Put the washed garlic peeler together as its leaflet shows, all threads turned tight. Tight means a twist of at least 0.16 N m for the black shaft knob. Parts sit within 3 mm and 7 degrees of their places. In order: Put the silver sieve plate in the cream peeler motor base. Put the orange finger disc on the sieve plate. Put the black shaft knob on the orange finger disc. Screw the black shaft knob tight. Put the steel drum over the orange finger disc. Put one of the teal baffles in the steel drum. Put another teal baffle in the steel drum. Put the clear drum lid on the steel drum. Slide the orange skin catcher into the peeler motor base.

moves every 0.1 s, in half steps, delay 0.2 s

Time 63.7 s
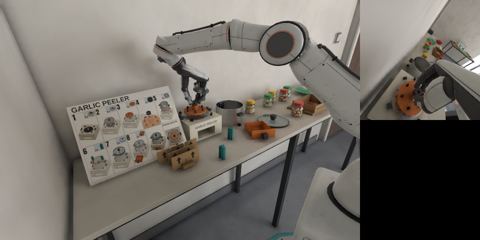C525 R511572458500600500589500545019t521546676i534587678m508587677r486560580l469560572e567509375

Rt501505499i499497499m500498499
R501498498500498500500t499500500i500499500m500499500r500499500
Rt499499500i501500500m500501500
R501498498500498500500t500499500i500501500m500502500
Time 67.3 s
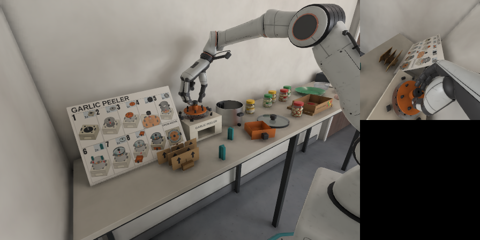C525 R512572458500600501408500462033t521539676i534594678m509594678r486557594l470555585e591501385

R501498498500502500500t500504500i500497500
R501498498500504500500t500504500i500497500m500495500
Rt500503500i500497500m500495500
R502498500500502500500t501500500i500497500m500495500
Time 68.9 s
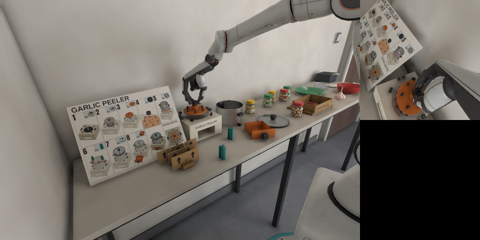C525 R512573458500600499418501557020t521546676i533588678m509586678r487557585l470557576e601486361

R499496496502546500500t501513496r499501497l500501497
R499496496502548500500
R499496496502550500500r500502498l500501499
R499496496501550498500
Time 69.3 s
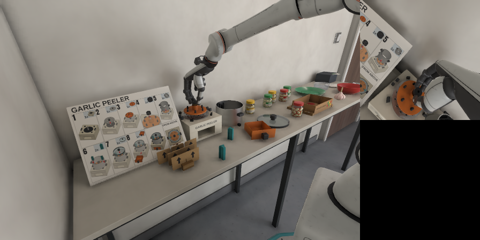C525 R512573458500600499440501580020t521546676i533589678m509586678r486558582l470558574e601485358

R497496497501552498500
R497496497501562498500r499502499
R498496499500574500500
R498496499500582500500
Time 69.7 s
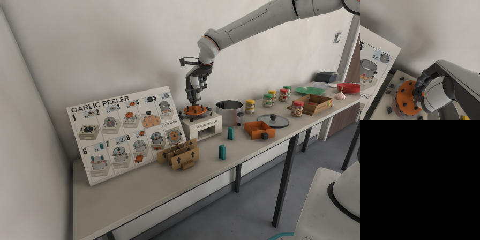C525 R512573458500600499474501597020t520546676i533588678m509586678r486560580l469559572e598485356

R498496499500582498500
R498496499499582496500
R498496499499582496500
R500496500500580498500
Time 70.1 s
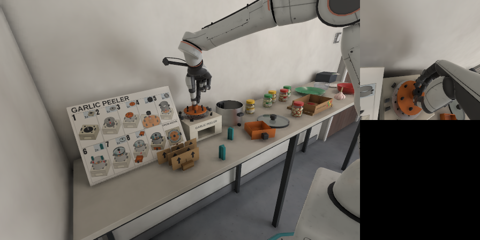C525 R512573458499600500532501595020t520546676i533588678m509586678r485561580l469559572e587490361

R500496500500572498500
R500496500498562499500
R500498500498542499500
hold
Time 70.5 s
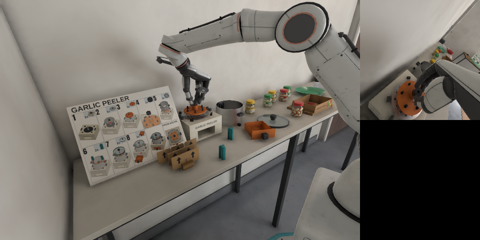C525 R512573458500600500580500561020t520546676i533588678m509586678r485561580l469559572e571503371

hold
hold
Rt502509498i500496499m500494498
R501496498500498500500t501503499i500499499m500498499
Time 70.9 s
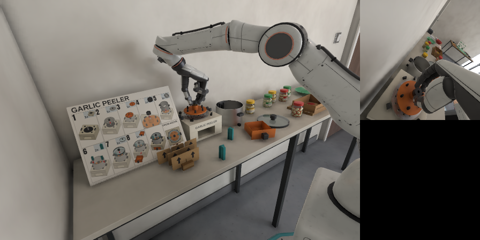C525 R511573458500600500589500545020t520546676i533588678m509586678r485561580l469559572e566510376

Rt500499500i500501500m500501500
R502496500500492502500t500499500i500501500m500501500
R502496500500470502500t500498500i500502500m500502500
R502496500500448500500t500498500i500502500m500502500
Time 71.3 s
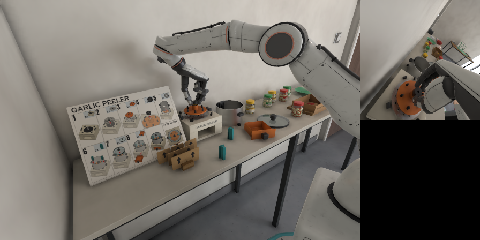C525 R511573458501600500589500546023t520545676i534590678m509588678r485561580l469559572e566510375

R501498498500434500500t500495500i500505500m500507500r500499502l500499502
R501498498500426502500i500503500r500498506l501497504
R503496497503418503500t501497500m500503499r500499504l501497508
R503496497503414503500r500498509l501499505
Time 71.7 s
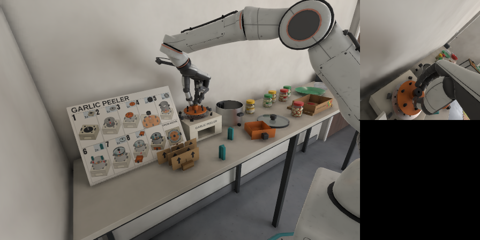C525 R511573458501600499562500578031t520541676i534594678m509593678r485560581l469559574e575500369

R505498497502414501500l501500503
R504498499500418502500r500499506l501500502
R504496499501422504500r500500503l500500502
R506496501501432504500r500500503l500500502
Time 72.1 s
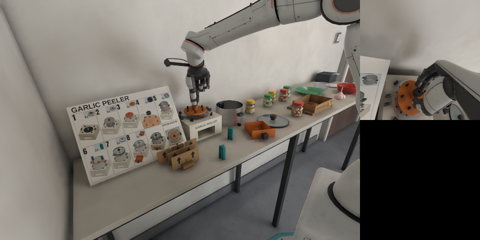C525 R512573457502600499504501600034t521539676i534594678m509594677r486557590l469556580e590488360

R506496499501444504500l500500502
R504496499501450504500l501500502
R504496501501452504500
R504498501500452502500l501499501
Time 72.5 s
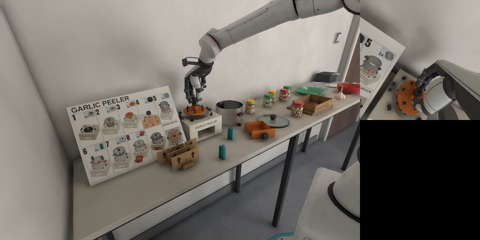C525 R512573457501600499456501590034t521539676i534594678m509594677r486557594l469556583e599485357

R504500501500454502500
R502498501500454502500
R502498501499454502500
R502498501499450502500
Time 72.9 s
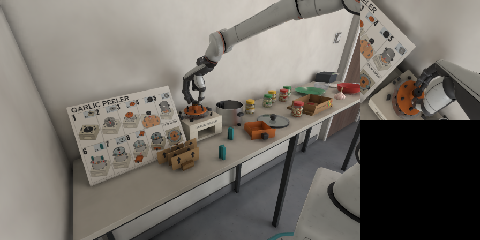C525 R512573458501600501425500566034t521539676i534594678m509594677r486557594l470555584e601485359

R504500499499448502500
R502498500499444502500
R502498500498442500500
R502500501498434500500
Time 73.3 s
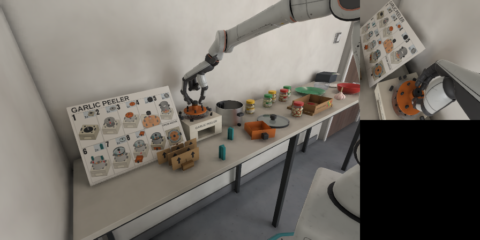C525 R512573458501600501407500537034t521539676i534594678m509594677r486557594l470555584e600487364

R502500500498426500500
R502500501498428500500
R502500500496438501500
R502500500496460501500
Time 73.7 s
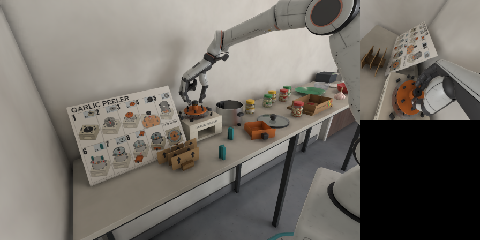C525 R512573458500600501401500486034t521539676i534594678m509594677r486557594l470555584e596493376

R502500500498484499500
R501498498498496499500
hold
hold
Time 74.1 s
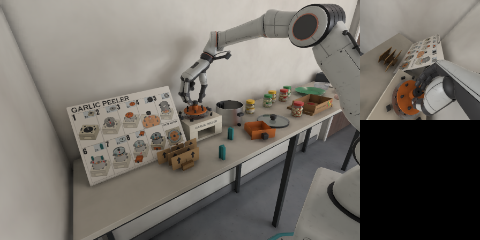C525 R512573458500600500407500462034t521539676i534594678m509594677r486557594l470555584e591501385

Rt500504500i500496500m500496500
R501498498500502500500
Rt500504500i500496500m500496500
R501498498500504500500t500503500i500496500m500496500
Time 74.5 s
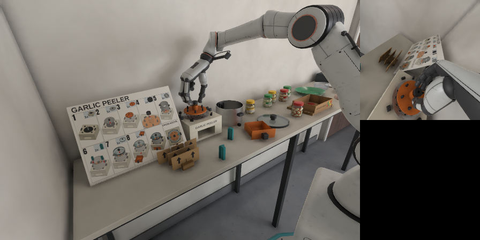C525 R512573458500600500407500462030t521541676i534592678m509592677r486557594l470555584e591501386

Rt500503500i500496500m500496500
R502498500500504500500t500499500i500495500m500500501
R502498500500518500500t501502500i500499500m500499500
R502498500500542500500t501508498i499497499m499497498r500500497l500501498
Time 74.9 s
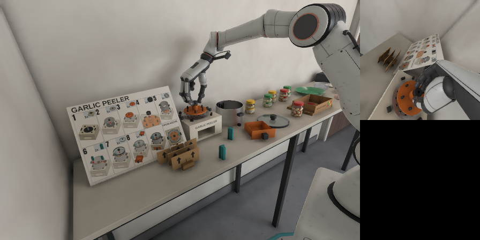C525 R512573458500600500406500465023t521544677i534588678m509588678r486557594l470555584e592501385

R501498498502562501500t501513496i499496498m499494497r500500496l501501496
R501496498502572501500t501514496i499494498m499493497r500500496
R501496498502574501500m500494498r500500496l501501496
R501496498502566501500i499493498m500493498r500500496l501501497
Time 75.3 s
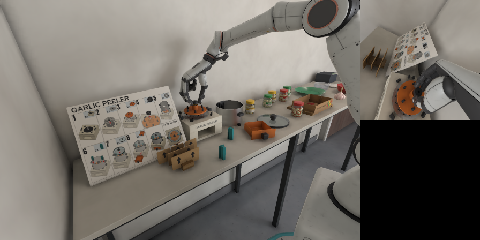C525 R512573458501600499400501499021t521545676i534587678m508588677r486557591l470556581e595494378

R501494498502556501500r500501496l501501497
R500494498502552500500r500501496l500501497
R501496498502552500500
R501496498504550499500i498494498r500501496l500501497
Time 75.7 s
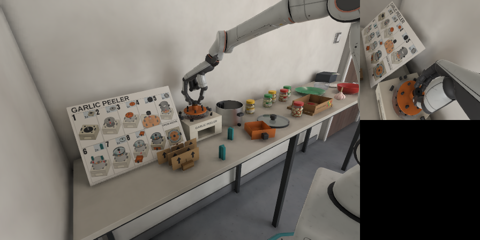C525 R512573458500600498411501545020t521546676i534587678m509588678r486558586l470557577e600488365

R501496498502546500500
R500496498502546500500r500501497l500501497
R500496498502548500500
R500496498501550498500r499502498
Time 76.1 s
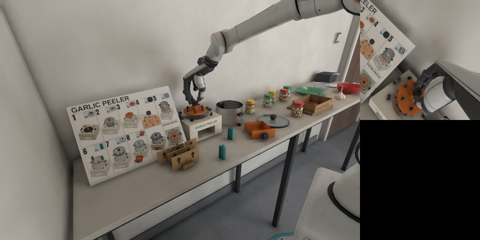C525 R512573458500600499433501574021t521545676i534587678m509588678r486559582l469559574e601485359

R500496498500550498500
R501496498500550500500
R501496498500556500500
R500496498500568498500
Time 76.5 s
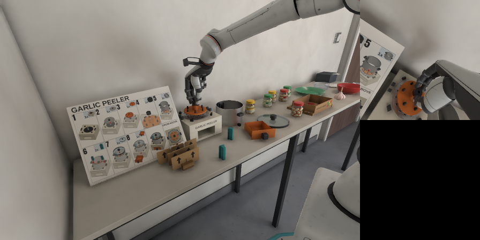C525 R512573458500600499465501594020t520545676i533587678m509588678r486560580l469559572e599485356

R500496498500578498500
R500496498500584498500
R500496498499584496500
R500496498497582497500
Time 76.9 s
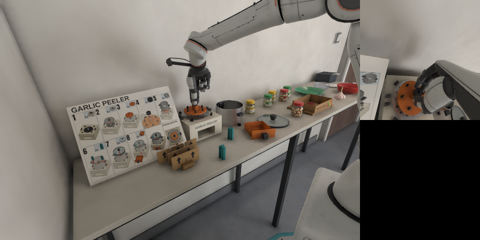C525 R512573458499600500517500599021t520545676i533587678m509588678r486560580l469559572e592488359

R500496500498580499500
R502496500498576499500
R501498498498568499500
R501498498498554499500
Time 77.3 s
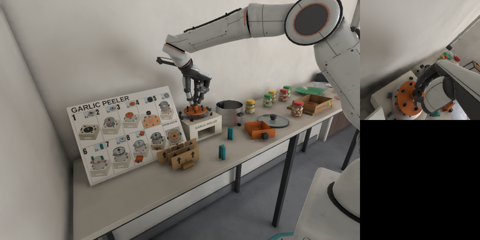C525 R512573458499600501570500571021t520545676i533586677m509588678r486560580l469559572e577497367

R501498498496530499500
hold
hold
Rt502508498i499497499m500495498r500501499
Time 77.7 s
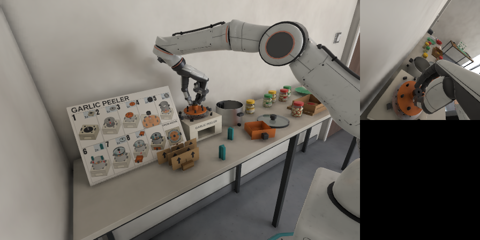C525 R511573458500600500589500545021t520545676i533587677m509588678r486560580l469559572e567509375

Rt501504499i500498500m500498499
R501496498500498500500t499500500i500499500m500501500r500499500
Rt499499500i500501500r500499500
R501498498500492500500t500499500m500501500
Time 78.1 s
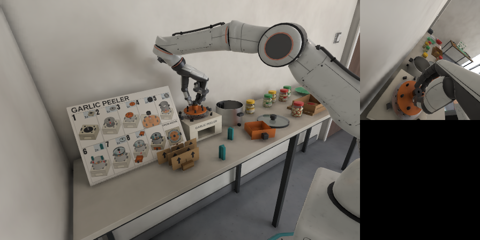C525 R511573458500600500589500545022t521545676i534587678m509588678r486561580l469559572e566510376

R503498497500470500500t500498500i500502500m500502500
R503498497500448502500t500497500i500503500m500503500
R503498497500432502500t500496500i500504500m500504500
R501498498500426502500r500499502l500499502
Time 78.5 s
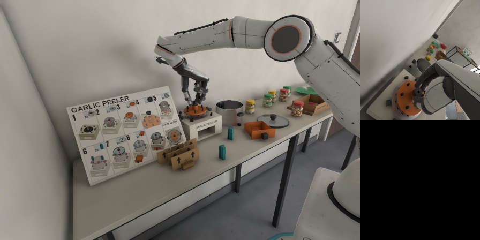C525 R512573458501600499581500559026t520543676i534590678m509591678r486560580l469559572e569506373

R501496498500420502500r500498506l500498505
R504496499502416501500t501499500i500501500r500499505l501497508
R506496499503412503500r500499509l501499505
R504496499501416504500l501500504
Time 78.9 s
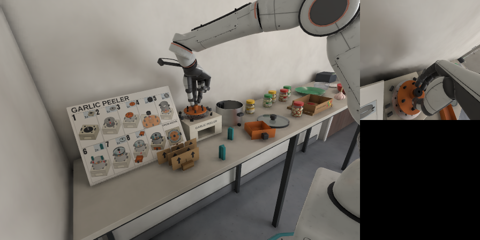C525 R511573458501600499536501593033t520539676i534593678m509594678r486558584l469557576e582493364

R504496499501420504500r500499506l500500504
R504498499501432504500r500500503l500500502
R506496501501444504500r500500502l500500502
R504496501501450504500l501500502
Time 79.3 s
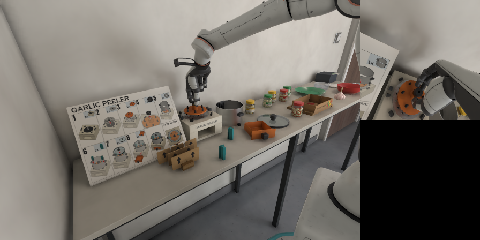C525 R512573457502600499475501597034t521539676i534594678m509594678r486557592l469556582e596486357

R504496501501452504500
R504498501500454502500l501499501
R504498501500454502500
R502498501500454502500
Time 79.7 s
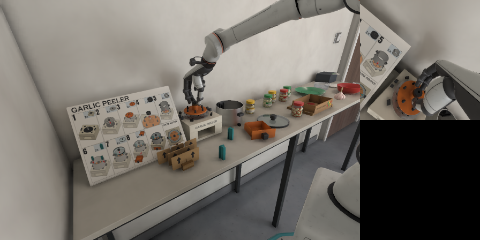C525 R512573458501600500440501580034t521539676i534594678m509594678r486557593l470556584e600485357

R502498501499454502500
R502498501499452502500
R502500500499448502500
R502498500499444502500
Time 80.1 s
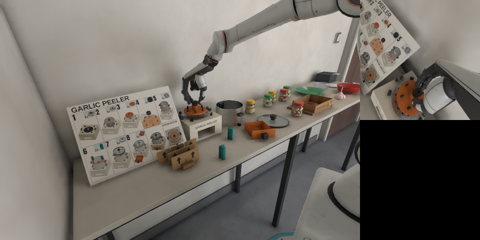C525 R512573458501600500417501555034t521539676i534594678m509594678r486557594l470556584e601486361

R502498501499440502500
R502498501498434500500
R502500500498426500500
R502502500498430500500
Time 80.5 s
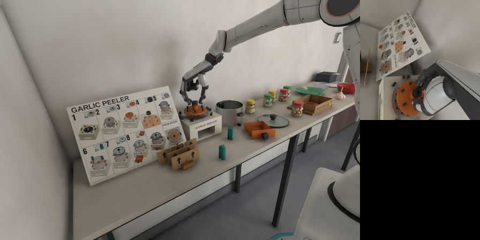C525 R512573458500600501401500514034t521539676i534594678m509594678r486557594l470555584e599489369

R502500500498438500500
R502498500496458501500
R502500500496482499500
hold
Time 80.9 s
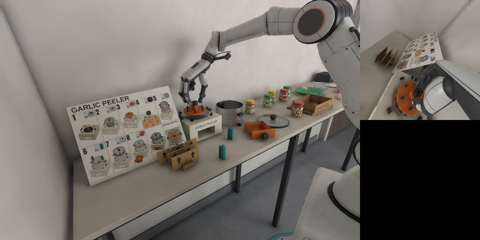C525 R512573458499600501406500466034t521539676i534594678m509594678r486557594l470555584e593498382

hold
Rm500499500
R502498500500502500500t500504500i500495500m500494500
hold
R501498498500502500500t500504500i500495500m500494500
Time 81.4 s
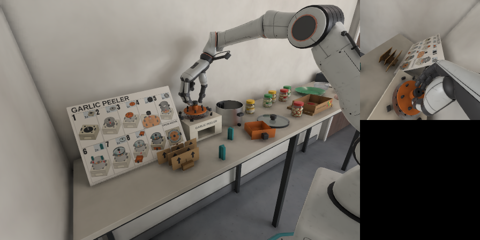C525 R512573458500600500407500462034t521539676i534594678m509594678r486557594l470555584e591501386

R501498498500504500500t500504500i500495500m500499499
Ri500495500m500500499
R502498500500508500500t500504500i500499500
R502498500500528500500t500503499i499498499m500495499
